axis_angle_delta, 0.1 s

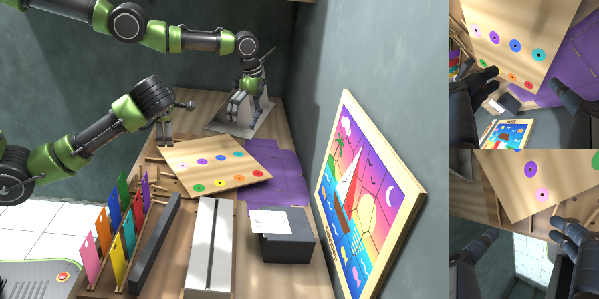R 562 20 165, 13 47 -87, -7 -88 -48, 72, tips 0 -45 145, 12 44 146, -12 44 146. L 797 120 150, -23 -42 -88, 83 39 -40, 71, tips 0 45 146, 12 -44 147, -12 -44 147. Base. Camera 565 -845 614, 16 85 -50, 99 -13 9

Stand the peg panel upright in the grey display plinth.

right position: 0.7 -0.3 -0.3; rotation: -0.14 -0.99 -0.01 0.5; gripper: 7.2; thumb: 0.0 0.0 0.0; index: 0.0 0.0 0.0; middle: 0.0 0.0 0.0
left position: -0.2 0.2 -0.1; rotation: -0.22 0.13 0.97 1.5; gripper: 7.1; thumb: 0.0 0.0 0.0; index: 0.0 -0.1 0.0; middle: 0.0 -0.1 0.0
base: 0.0 0.0 0.0
